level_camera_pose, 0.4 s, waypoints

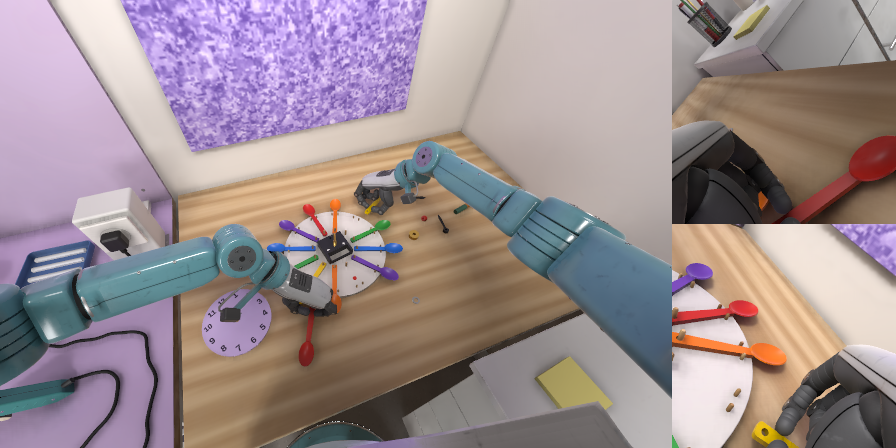R 88 565 507, -12 99 -10, -78 -3 63, 1, tips 18 34 107, 20 56 108, 6 45 64. L -44 564 227, 3 100 0, -100 3 8, 2, tips 18 -33 107, 19 -55 109, 7 -45 64. Base. Head -9 51. Camera 579, 0 78 63, 100 0 0
R522641377488599490422497563001t500500500i500500500m500500500 L489641307503600500400503508002t500500500i500500500m500500500 B500500500 E500500

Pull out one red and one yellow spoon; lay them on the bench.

R522646377489599491422497563000t501509496i501491495 L489646306503600499400503509000t501492495i502510494
